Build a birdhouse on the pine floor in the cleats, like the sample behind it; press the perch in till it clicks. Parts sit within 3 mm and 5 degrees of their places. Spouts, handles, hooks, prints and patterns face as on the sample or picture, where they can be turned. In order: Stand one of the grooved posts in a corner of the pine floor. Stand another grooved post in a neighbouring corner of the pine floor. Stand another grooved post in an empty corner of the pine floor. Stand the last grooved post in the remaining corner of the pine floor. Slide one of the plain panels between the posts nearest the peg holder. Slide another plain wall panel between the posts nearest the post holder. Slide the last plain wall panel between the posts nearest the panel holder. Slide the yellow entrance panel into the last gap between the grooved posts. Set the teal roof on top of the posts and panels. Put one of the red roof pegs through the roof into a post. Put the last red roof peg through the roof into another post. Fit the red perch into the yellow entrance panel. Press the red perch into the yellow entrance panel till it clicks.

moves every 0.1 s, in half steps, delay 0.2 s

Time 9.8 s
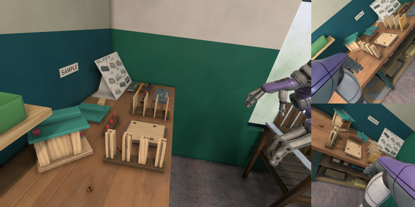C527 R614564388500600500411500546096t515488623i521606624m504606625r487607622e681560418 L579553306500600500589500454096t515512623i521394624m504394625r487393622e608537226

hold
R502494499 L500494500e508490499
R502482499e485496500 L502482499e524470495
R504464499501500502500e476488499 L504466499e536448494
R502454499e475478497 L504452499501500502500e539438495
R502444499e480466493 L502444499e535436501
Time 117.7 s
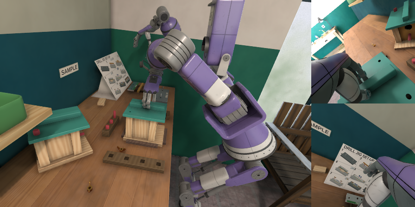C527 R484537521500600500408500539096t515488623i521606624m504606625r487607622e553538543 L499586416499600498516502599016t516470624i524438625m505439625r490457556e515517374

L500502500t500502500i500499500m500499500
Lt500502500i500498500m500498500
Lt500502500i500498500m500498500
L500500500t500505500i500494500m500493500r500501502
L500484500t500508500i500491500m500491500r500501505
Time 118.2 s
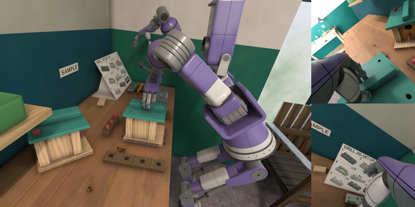C527 R484537521500600500408500539096t515488623i521606624m504606625r487607622e553539543 L499586416500600498516502599022t516473624i524436626m505436625r490457556e515517374

L498468501500502500500t500501500i500498500m501497500r500502506
L488462503500504500500r500502506
L469466504500510500500r500501505
L437478510502520499500t499498500
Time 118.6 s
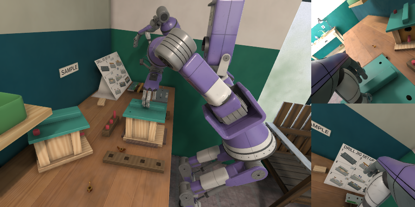C527 R484537521500600500408500539096t515488623i521606624m504606625r487607622e553539543 L497580417500600498518502598029t516476624i524432626m506431625r490460563e516516373

L411492514502528499500r500500502
L399506516502534499500e482520509
L394514516503538501500e483520511
L407530515501538502500
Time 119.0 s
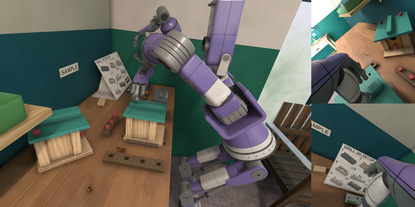C527 R483537521500600500408500539096t515488623i521606624m504606625r487607622e553538543 L482579419501600499535500594028t515475624i524432626m506432625r490460565e513519374

L421550512501538502500
L437574510501540502500
L451590507503540501500
L463600504503538501500e479546485
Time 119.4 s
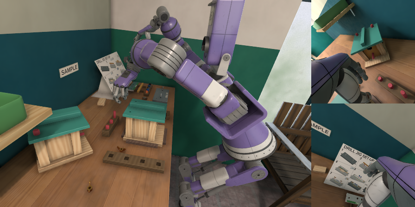C527 R483537521500600500408500539096t515488623i521606624m504606625r487607622e553538543 L465588422501600499559500580028t515474624i524432626m506432625r490460566e509526375

L471598503501536502500e481544486
L480578504501528502500e486536491
L488550503501518502500e491522495
L496524501
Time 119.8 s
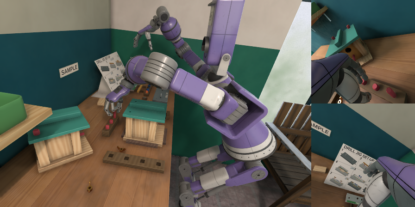C527 R483537521500600500408500539096t515488623i521606624m504606625r487607622e553538543 L458607423501600500577500564028t515474624i524432626m506432625r490460566e505535372

hold
L500500500
hold
hold
hold
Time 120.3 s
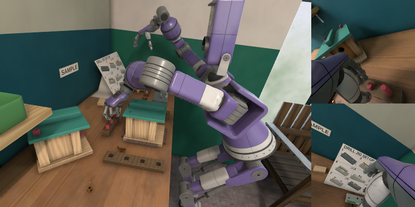C527 R483537521500600500408500539096t515488623i521606624m504606625r487607622e553538543 L458610423500600500579500561028t515474624i524432626m506432625r490460566e504536372

L494510500502500499500
L485522500t500498500i500504500m500503500
L487530499t500496500i500506500m500505500
L494528500t500496500m500505500
L498518501t500496500i499506500m500505500
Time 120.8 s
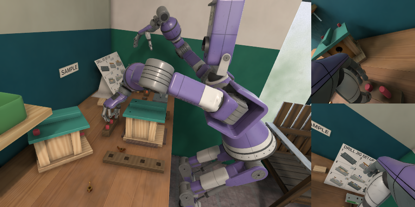C527 R483537521500600500408500539096t515488623i521606624m504606625r487607622e553538543 L456614423500600501579499561023t515473624i524435626m506434625r490460566e503539373

Lt500496500i499506500m500505500
Lt500496500i500506500m500505500
Lt500496500i500506500m500505500
Lt500500499i500502499m500501499
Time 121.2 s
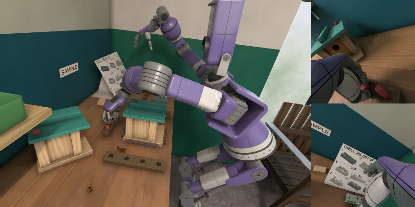C527 R483537521500600500408500539096t515488623i521606624m504606625r487607622e553538543 L455616423500600500579500561012t515468624i524442626m506440626r490460566e503540373

Lt501495498i499504498m500503498
Lt501489496i498506497m499505497r500500497
L500500500t502485495i498508497m499506497
L500496500t501486496r500500497
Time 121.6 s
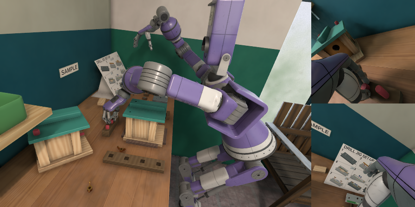C527 R483537521500600500408500539096t515488623i521606624m504606625r487607622e553538543 L455616423500600500579500561011t515468624i524443625m506441625r490460565e503540373

L500484500r500500497
L500470500r500500497
L503452501
L506436504r500499497e515464494
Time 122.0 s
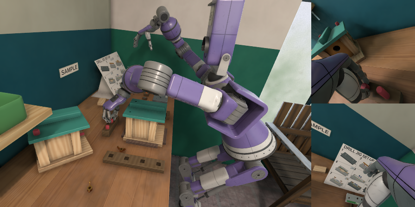C527 R483537521500600500408500539096t515488623i521606624m504606625r487607622e553538543 L455613423500600501579500561010t515467624i524443625m506442625r490460561e503539372

L513418510e519454499
L521402515e522450502
L527396519r500499498e525450503
L534402521e526450507
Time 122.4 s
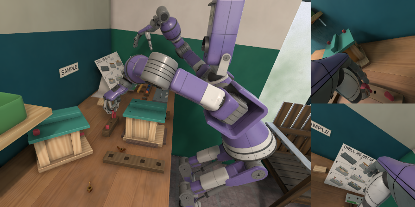C527 R483537521500600500408500539096t515488623i521606624m504606625r487607622e553538543 L458596425500600501579500561010t515467624i524443625m506442625r490459558e507530372

L554414522
L573432522r499499499
L587460524
L591482522
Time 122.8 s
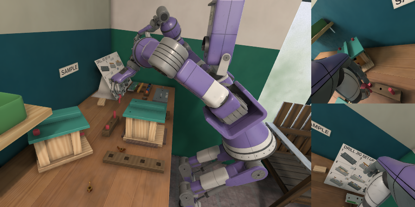C527 R484537521500600500408500539096t515488623i521606624m504606625r487607622e553538543 L469578429500600501579500561010t515467624i524443625m506442625r490458556e512521373

L574496518
L548502511e497504503
L523504504e492512501
hold
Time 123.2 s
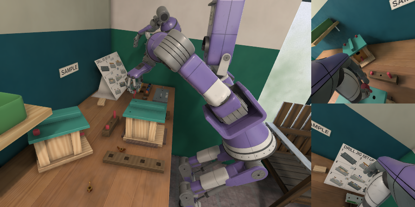C527 R484537521500600500408500539096t515488623i521606624m504606625r487607622e553538543 L484576433500600501579500561010t515467624i524443625m506442625r489457556e514518374

L500500500
hold
hold
hold
L498506501501502497500
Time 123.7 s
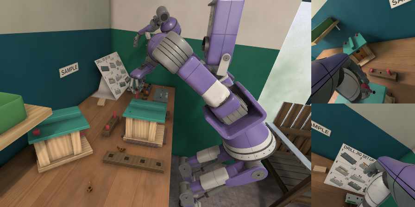C527 R484537521500600500408500539096t515488623i521606624m504606625r487607622e553538543 L485576433500600500579500561010t515467624i524443625m506442625r489457556e514519374

L496510500
L496512500503500497500
L496512500
L497512499
L500512500502500499500
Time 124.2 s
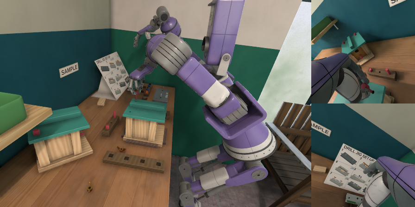C527 R483537521500600500408500539096t515488623i521606624m504606625r487607622e553538543 L484578433502600502580497560010t515467624i524443625m506442625r489457556e513520373

L500516500
L500522500
L500534500
L500544500
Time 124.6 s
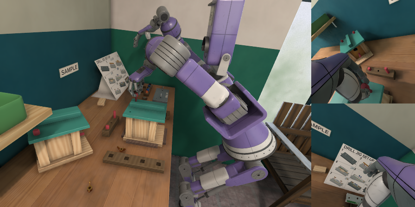C527 R484537521500600500408500539096t515488623i521606624m504606625r487607622e553538543 L484581433502600503580496560009t515467624i524443625m506442624r489457556e512522373

L500544500
L502540499i499508497m501504499
L502528499
hold
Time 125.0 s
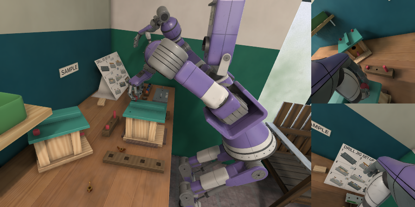C527 R484537521500600500408500539096t515488623i521606624m504606625r487607622e553538543 L484586433502600503580497560009t515467623i524443625m506442624r489457556e510524373

hold
hold
L500508500t500494499i499504499m500503500
L500504500t501500500i499500500m500501500
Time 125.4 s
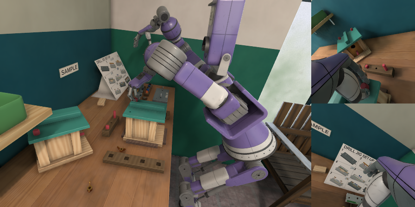C527 R484537521500600500408500539096t515488623i521606624m504606625r487607622e553538543 L484587433502600503580497560009t515467623i524444625m507441624r489457556e510525373

L500504500t500501500i500499500m500499500
L500502500t500501500i500498500m500498500
L500490500t500502500i500498500m500497500
L500476500t500502500i500497500m500497500
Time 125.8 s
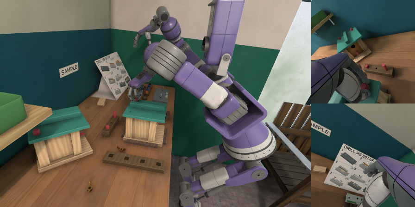C527 R484537521500600500408500539096t515488623i521606624m504606625r487607622e553538543 L484587433503600503580496560013t514469624i524442625m507440624r489457556e510525373

L494460496t500507500i500491500m500493500r500501504e514478497
L487456490t500505500r501502506
L468468474499500503500t501503500m500495501r501502508
L448488456
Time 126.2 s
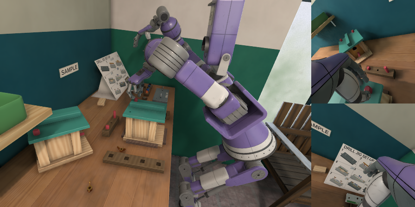C527 R484537521500600500408500539096t515488623i521606624m504606625r487607622e553538543 L482579431502600503580496560026t514475624i524434625m507433625r490459560e512521372

L431502441496500501500i499499500r500500504
L426514439496500501500r500500502
L430534444497500503500
L440558453e492530473
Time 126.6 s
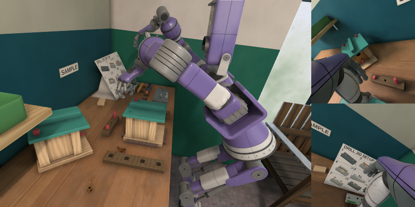C527 R483537521500600500408500539096t515488623i521606624m504606625r487607622e553538543 L470580421501600501580498560028t515474624i524432625m507432625r490460565e512525364

L456580464
L468592474
L475596480
L481586484
